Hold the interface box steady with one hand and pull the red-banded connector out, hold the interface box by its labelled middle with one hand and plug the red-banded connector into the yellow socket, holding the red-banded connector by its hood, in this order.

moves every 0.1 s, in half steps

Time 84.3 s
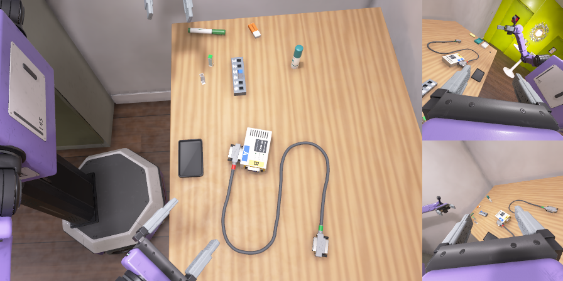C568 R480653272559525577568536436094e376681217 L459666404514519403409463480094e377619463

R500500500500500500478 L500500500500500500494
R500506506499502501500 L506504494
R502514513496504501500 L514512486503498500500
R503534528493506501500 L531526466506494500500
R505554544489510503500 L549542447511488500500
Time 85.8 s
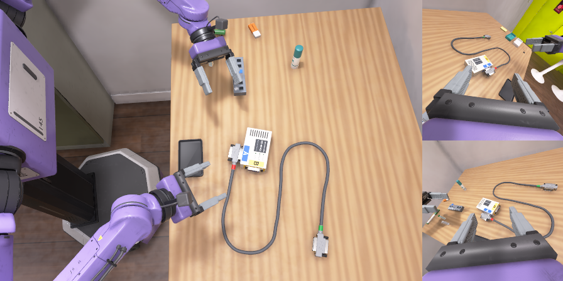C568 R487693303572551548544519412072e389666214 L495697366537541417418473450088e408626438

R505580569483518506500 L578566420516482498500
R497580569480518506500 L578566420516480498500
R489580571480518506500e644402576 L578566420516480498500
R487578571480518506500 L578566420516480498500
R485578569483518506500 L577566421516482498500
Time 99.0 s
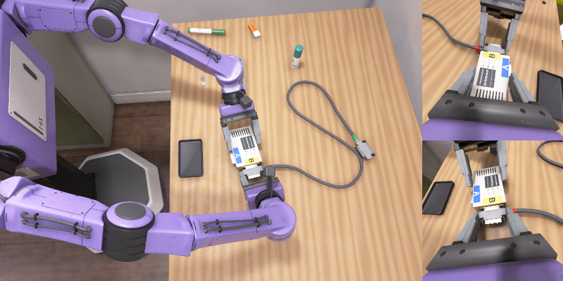C568 R512732319481564574597500525059e448660268 L506729339518564426403500476074e422659398

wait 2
L500500500
R499500496499500499513 L500500500500500500512
R500500497
R501500501500500500500 L500500503
R500494503 L500496506
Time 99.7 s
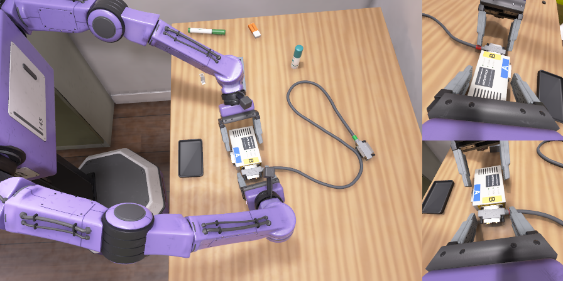C568 R512732319481564574597499525071e448660268 L506729339518564426403500476086e422659398

R500490500 L499490510
R501476490 L497476514
R505460477 L495458523
R507440465 L490438533
R507422456 L488422544
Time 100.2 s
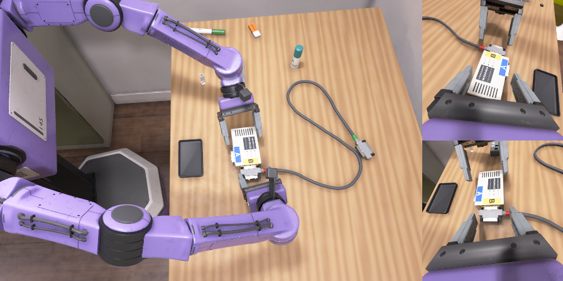C568 R513726316481564574597500525072e447656266 L506723342519564426403500476086e422651402

R505410449 L485410552
R505402446 L484402557
R504410450 L485410550
R504428462 L489428540
R501456476 L492456526
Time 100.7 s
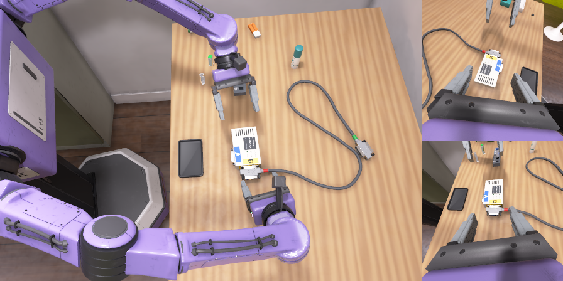C568 R514707305481564574597499525072e445647259 L503705353519564426403500476086e419633411

R503480489 L497478514
hold
hold
hold
hold
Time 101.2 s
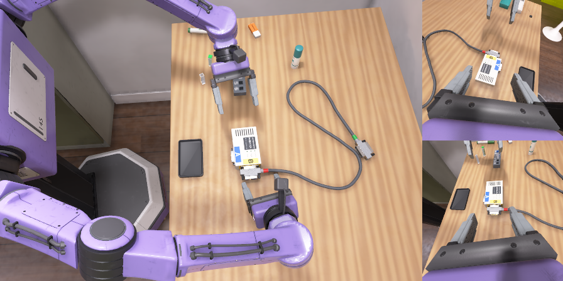C568 R514704304481564574597500525072e444646259 L502702355518564426403500476086e418631412

hold
hold
hold
hold
hold
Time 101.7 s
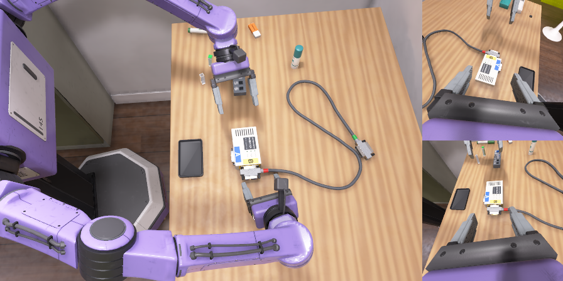C568 R514705304481564574597500525072e444646259 L502702355518564426403500476086e418631412

done
